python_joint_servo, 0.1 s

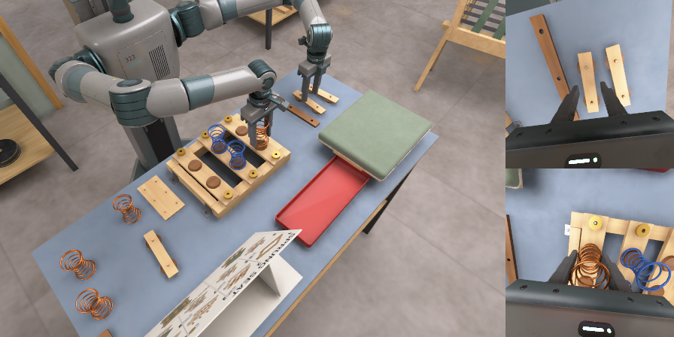R joints 109 0 -103 81 -69 81 76, 592 109 956, 0 0 -100, 0 -100 0, 58. L joints 104 68 -102 107 95 -90 -146, 546 440 910, 0 0 -100, 8 100 0, 50. Torso joints 611. Base. Camera 1087 -395 1771, -42 39 -82, 70 71 -2
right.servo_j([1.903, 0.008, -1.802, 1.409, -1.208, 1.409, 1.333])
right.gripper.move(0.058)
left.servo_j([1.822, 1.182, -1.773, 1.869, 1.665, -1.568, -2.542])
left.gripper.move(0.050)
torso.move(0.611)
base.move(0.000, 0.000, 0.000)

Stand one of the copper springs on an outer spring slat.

right.servo_j([1.887, 0.008, -1.812, 1.412, -1.221, 1.395, 1.334])
right.gripper.move(0.047)
